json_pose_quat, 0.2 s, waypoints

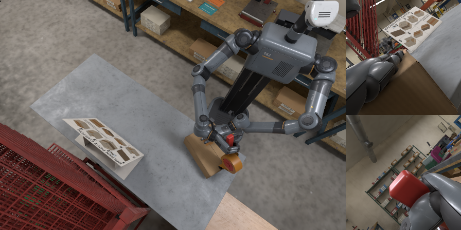R 603 -8 352, -46 89 4, 88 45 18, 25, tips 17 -8 123, 24 34 75, 6 34 75, -12 31 73. L 503 -137 49, 32 -28 -91, -69 59 -42, 29, tips 58 -103 74, 34 -144 95, 6 -154 99, -22 -145 96. Base. Camera 1035 -256 1299, -40 -12 -91, -42 90 7
{"right": {"position": [0.603, -0.008, 0.352], "rotation": [0.581, -0.306, -0.621, -0.428], "gripper": 0.025, "thumb": [0.017, -0.008, 0.123], "index": [0.024, 0.034, 0.075], "middle": [0.006, 0.034, 0.075], "ring": [-0.012, 0.031, 0.073]}, "left": {"position": [0.503, -0.137, 0.049], "rotation": [0.090, -0.406, 0.888, -0.196], "gripper": 0.029, "thumb": [0.058, -0.103, 0.074], "index": [0.034, -0.144, 0.095], "middle": [0.006, -0.154, 0.099], "ring": [-0.022, -0.145, 0.096]}, "base": [0.000, 0.000, 0.000]}

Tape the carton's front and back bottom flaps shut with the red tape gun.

{"right": {"position": [0.604, -0.011, 0.349], "rotation": [0.583, -0.310, -0.619, -0.425], "gripper": 0.024, "thumb": [0.017, -0.007, 0.123], "index": [0.024, 0.035, 0.073], "middle": [0.006, 0.034, 0.072], "ring": [-0.012, 0.031, 0.067]}, "left": {"position": [0.504, -0.135, 0.046], "rotation": [0.084, -0.408, 0.891, -0.180], "gripper": 0.026, "thumb": [0.059, -0.103, 0.075], "index": [0.034, -0.142, 0.098], "middle": [0.006, -0.148, 0.106], "ring": [-0.022, -0.142, 0.100]}}
